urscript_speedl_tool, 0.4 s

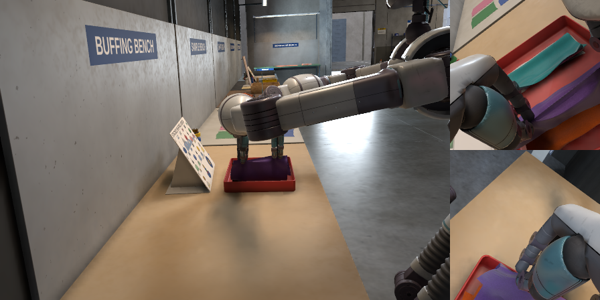R 200 434 1627, 1 100 1, -9 1 -100, 0, tips 22 51 151, 30 69 154, 6 67 153. L 53 453 1639, -1 100 0, -10 0 -100, 0, tips 21 -52 152, 30 -70 154, 6 -67 152. Base. Camera 586, -1 24 97, 100 5 0

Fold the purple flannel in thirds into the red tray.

speedl(in_tool([-0.002, 0.031, 0.039, 0.00, 0.00, 0.00]), a=5) # right
rq_move(255) # right
set_thumb([0.000, 0.000, 0.000]) # right
set_index([0.000, 0.000, 0.000]) # right
set_middle([0.000, 0.000, 0.000]) # right
speedl(in_tool([-0.003, 0.031, 0.037, 0.00, 0.00, 0.00]), a=5) # left
rq_move(255) # left
set_thumb([0.000, 0.000, 0.000]) # left
set_index([0.000, 0.000, 0.000]) # left
set_middle([0.000, 0.000, 0.000]) # left
set_base([0.000, 0.000, 0.000])
